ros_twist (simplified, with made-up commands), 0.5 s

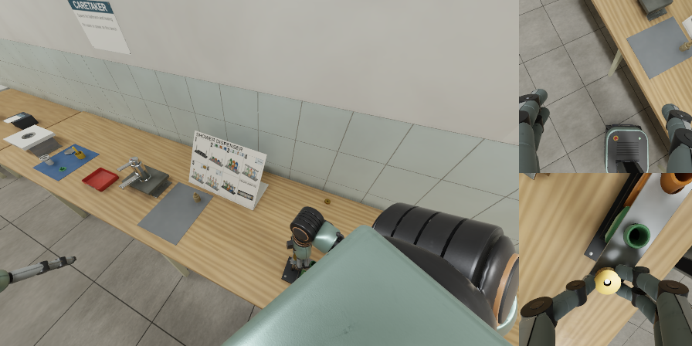R 243 -299 975, -2 -2 -100, -90 43 1, 20, tips 0 -18 145, 12 19 146, -12 18 146. L 500 302 1207, 42 -6 -91, -2 -100 5, 126, tips 0 75 145, 12 -74 147, -12 -74 147. Base. Head -35 47. Camera 117 -46 1677, 56 -39 -73, -58 -82 0

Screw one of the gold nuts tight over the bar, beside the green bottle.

right_twist: {linear: {x: -0.003, y: -0.005, z: -0.002}, angular: {x: 0.02, y: 0.01, z: -2.04}}
right_gripper: {position: 0.005}
right_thumb: {thumb_x: 0.000, thumb_y: 0.000, thumb_z: 0.000}
right_index: {index_x: 0.000, index_y: 0.000, index_z: 0.000}
right_middle: {middle_x: 0.000, middle_y: 0.000, middle_z: 0.000}
left_twist: {linear: {x: 0.000, y: 0.000, z: 0.000}, angular: {x: 0.00, y: 0.00, z: 0.00}}
left_gripper: {position: 0.126}
left_thumb: {thumb_x: 0.000, thumb_y: 0.000, thumb_z: 0.000}
left_index: {index_x: 0.000, index_y: 0.000, index_z: 0.000}
left_middle: {middle_x: 0.000, middle_y: 0.000, middle_z: 0.000}
cmd_vel: {linear: {x: 0.000, y: 0.000}, angular: {z: 0.000}}
head: {pan: 0.00, tilt: 0.00}
